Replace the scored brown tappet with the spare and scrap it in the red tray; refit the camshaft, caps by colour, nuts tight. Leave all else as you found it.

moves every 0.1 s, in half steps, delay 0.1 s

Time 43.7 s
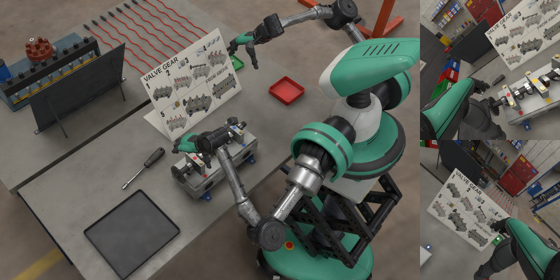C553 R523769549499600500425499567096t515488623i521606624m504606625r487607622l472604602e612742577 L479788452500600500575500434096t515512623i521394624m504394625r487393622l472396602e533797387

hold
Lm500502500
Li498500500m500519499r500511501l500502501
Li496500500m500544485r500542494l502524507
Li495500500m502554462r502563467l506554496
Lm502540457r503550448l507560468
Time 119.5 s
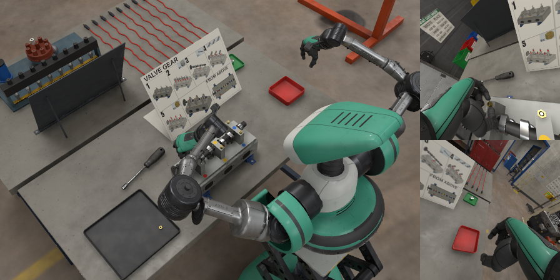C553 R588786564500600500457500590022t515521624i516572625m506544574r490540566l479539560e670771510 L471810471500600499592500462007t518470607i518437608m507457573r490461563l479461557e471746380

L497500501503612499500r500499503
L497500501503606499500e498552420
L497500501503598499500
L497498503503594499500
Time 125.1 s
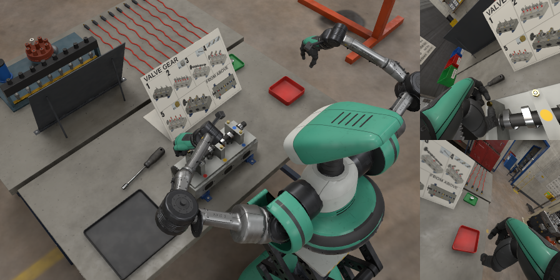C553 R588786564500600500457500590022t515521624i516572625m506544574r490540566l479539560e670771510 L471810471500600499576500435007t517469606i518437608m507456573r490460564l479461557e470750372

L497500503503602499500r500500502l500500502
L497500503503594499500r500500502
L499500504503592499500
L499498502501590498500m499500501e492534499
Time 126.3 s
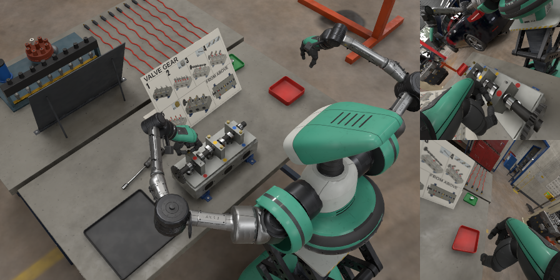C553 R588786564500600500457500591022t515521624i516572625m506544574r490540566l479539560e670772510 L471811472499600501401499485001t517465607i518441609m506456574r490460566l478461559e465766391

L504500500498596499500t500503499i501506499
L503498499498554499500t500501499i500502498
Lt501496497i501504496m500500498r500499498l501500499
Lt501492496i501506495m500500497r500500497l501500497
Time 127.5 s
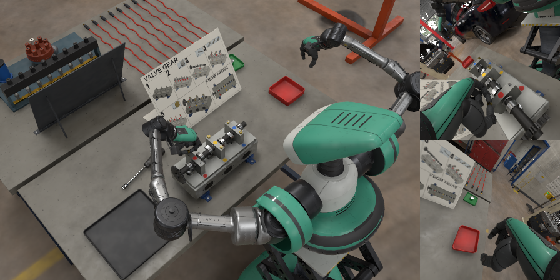C553 R588786564500600500457500591022t515521624i516572625m506544574r490540566l479539560e670771510 L471811472499600499425498433000t517465605i520445607m506456566r490460559l479460553e465765377

L499496497503394499500t502494498m500500497l500499498e516496418
L499496497502400501500
L500496496502402501500m500499498r500499499l500499499
L501498496502404501500
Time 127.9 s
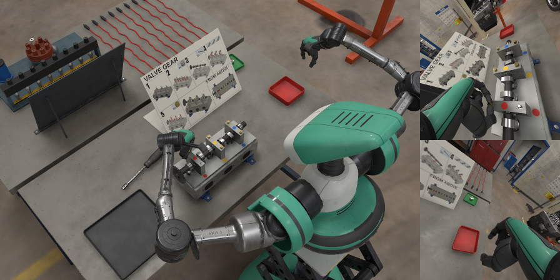C553 R588786564500600500457500590022t515521624i516572625m506544574r490540566l479539560e670771510 L471811472500600499491499400000t517464605i520445608m506456563r490459557l478459551e468764364

L501498496502404501500e507480494
L501496496499402502500r499498499
L503496497499400502500
L503498497499394502500
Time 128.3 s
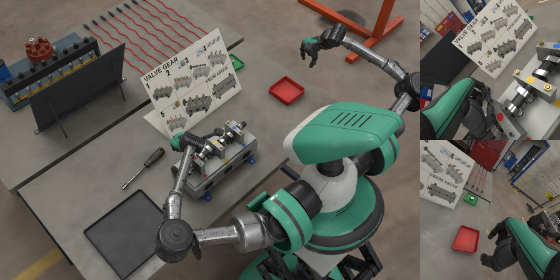C553 R588786564500600500457500591022t515521624i516572625m506544574r490540566l479539560e670771510 L471810471501600500559499419000t517464605i520445608m507455563r490457556l478458551e468759367

L503498497499388502500e500450592
L504496500499386504500
L504496500499386504500
L504498500499386502500e517474613
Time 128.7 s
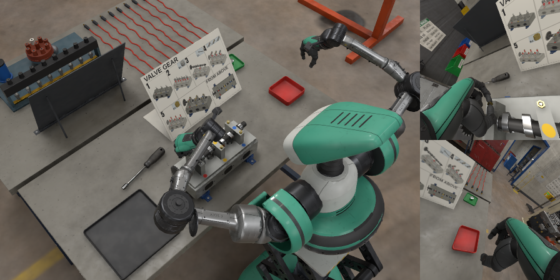C553 R588786564500600500457500590022t515521624i516572625m506544574r490540566l479539560e670771510 L471810471501600501599499489000t517464606i520445608m507455563r490457556l478458551e468751387

L504498500497386501500e527468604
L504498500497386501500e538462598
L506498502497386501500t502497499i500505498e544462587
L504498501497386501500t500499500i500501500e542472576
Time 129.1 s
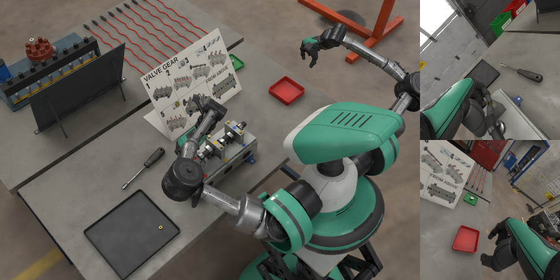C553 R588786564500600500457500590022t515521624i516572625m506544574r490540566l479539560e670771510 L472811471500600501575499567000t517464606i520445608m507455563r490457556l478458551e476744406

L504498501497404501500t500501500i500499500e537480556
L502498501498446499500t500501500i500498500
L500498500500500500500t500502500i500498500
L498498499500558500500t500503500i500498500e500480477
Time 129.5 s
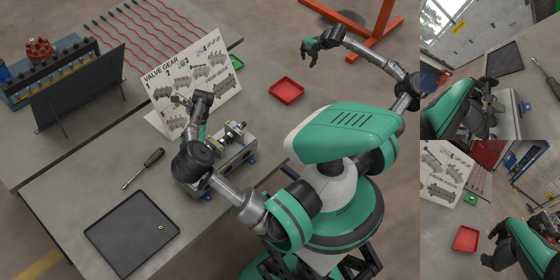C553 R588786565500600500457500591022t515521624i516572625m506544574r490540566l479539560e670771510 L472810471500600500542500591002t517466606i520442608m507455563r490457556l478458551e480741413

L499498497500598500500t500505500i499494499m500501503r500502502l500501502
L499498497500612500500t500502500m500501506r500501504l500501503
L498500499501614498500i498497500m500500506r501503504l501503504
L496498500501612498500m500500506r500501506l501501505
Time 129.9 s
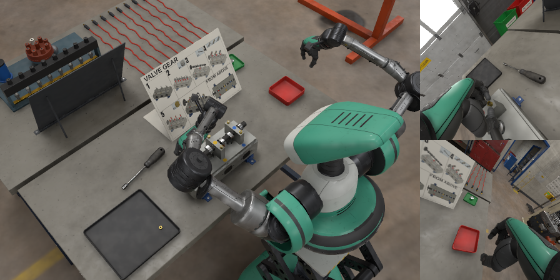C553 R588786564500600500457500590022t515521624i516572625m506544574r490540566l479539560e670771510 L472810471500600500594500535008t517470606i519437608m507456568r490459559l478460554e477738400

L496498499500612500500m500500505r500500504
L498500499502612501500m500501504r500500504l500500503e467550389
L500498500503614499500r500500502
L497500501503614499500r500500502l500500502
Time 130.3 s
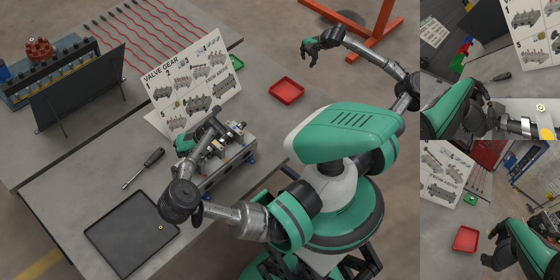C553 R588786564500600500457500590022t515521624i516572625m506544574r490540566l479539560e670771510 L471810471500600499589499454007t517469606i518437608m507457573r490460564l478461558e470747378

L497498501503610499500e495554411
L497500501503602499500r500500501
L497498503503596499500
L499500504503592499500
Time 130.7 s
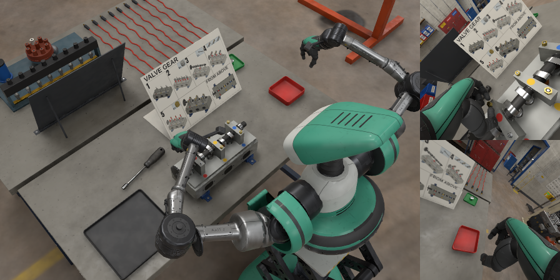C553 R588786564500600500457500590022t515521624i516572625m506544574r490540566l479539560e670771510 L471810471499600499531499405007t517469606i518437608m507457574r490459566l478461559e469757364

L499500504503590499500e492536499
L497500501501592498500e487536519
L498502499499596497500
L502500501500602496500
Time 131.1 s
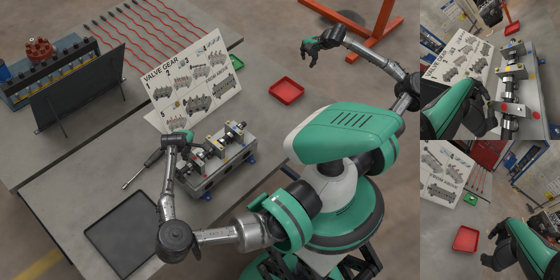C553 R588786564500600500457500590022t515521624i516572625m506544574r490540566l479539560e670771510 L471810471498600499464499407007t517469606i518437608m507457574r490459566l478461559e467763367

L503500503501608496500
L503500503501612498500t500497501i500504500
L504500501499612497500t501495501i501505500
L504500500499612497500i501505500e502500608
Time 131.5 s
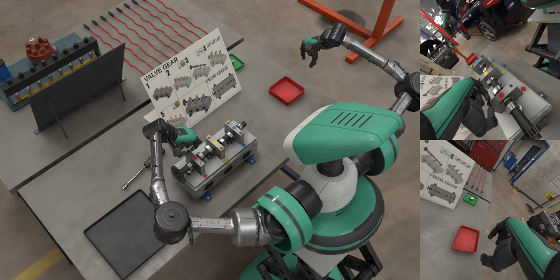C553 R588786564500600500457500591022t515521624i516572625m506544574r490540566l479539560e670771510 L471810472499600501412499453005t517468606i518439608m507457574r490459566l478461559e465765379

L504500500498614499500t500497500i500505500
L504498500498600499500t500503500i500505500e516494594
L504498500496558499500t500501498i500502498
Lt500497497i501504497m500500498r500500498l501500498
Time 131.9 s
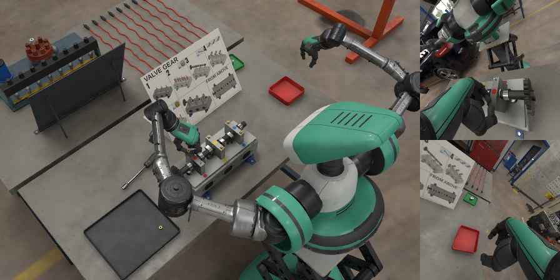C553 R588786565500600500457500591022t515521624i516572625m506544574r490540566l479539560e670771510 L472810472500600501404500528002t518467607i518444609m507457574r490459566l478461559e467765402

Lt500492496i501505496m500500497r500500497
Lt501493497m500500497l501500497
Lt501493497i501507497m500500497r500500497
Lt501493497m500500497r500500497l501500498
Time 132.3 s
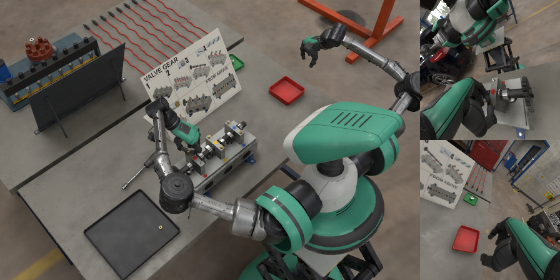C553 R588786564500600500457500590022t515521624i516572625m506544574r490540566l479539560e670771510 L472810472500600500404500528000t517465606i519444607m507457570r490460562l479461556e467765403

L500500500500466500500m500500497l500500498
L497500501500422500500m500500497r500500497l500500498
L496500499500396500500e486498405
L496500499502388501500m500500497r500499497l500499498
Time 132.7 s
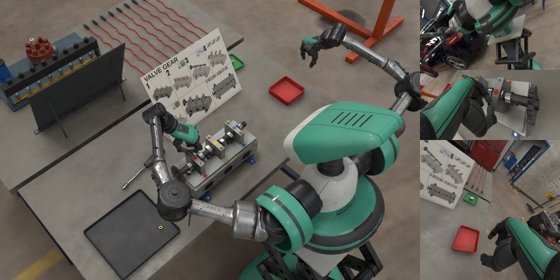C553 R588786564500600500457500590022t515521624i516572625m506544574r490540566l479539560e670771510 L472810472500600499402500482000t517465606i519444608m507457566r490460559l479460554e465765391

L496498499502386501500
L497498497500386500500t501492497i501508496m500499498l500499498e506498398
L497498497500390500500r500499498
L499498497502396501500
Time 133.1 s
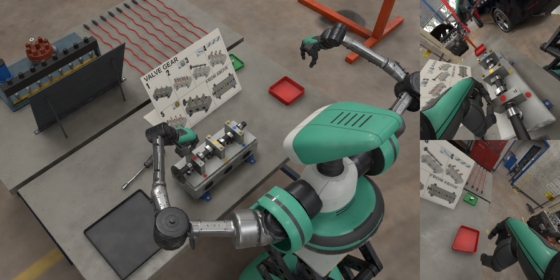C553 R588786564500600500457500590022t515521624i516572625m506544574r490540566l479539560e670771510 L471810472499600498447498415000t517464606i519444608m507456564r490459557l478459552e466764371

L499498497504400501500t502493497i502508495m500499499r499499499l500499499
L499498497502404501500e512490462
L501498498502406501500
L501498496500404500500
